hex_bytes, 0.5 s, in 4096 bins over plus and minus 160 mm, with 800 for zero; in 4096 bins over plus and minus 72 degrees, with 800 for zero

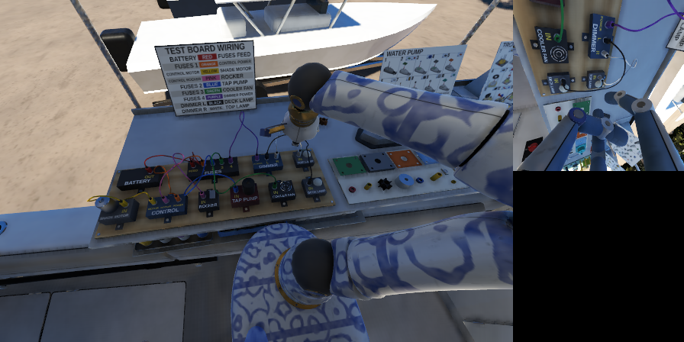R 120 408 405, 12 90 41, 26 -43 87, 29, tips 0 28 102, 16 10 147, -17 9 146. Base. Head -8 55. Camera 650, 0 82 58, 100 0 0

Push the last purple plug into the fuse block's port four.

28A87181C83999F453CCC800800800800800800800800800800800800800800
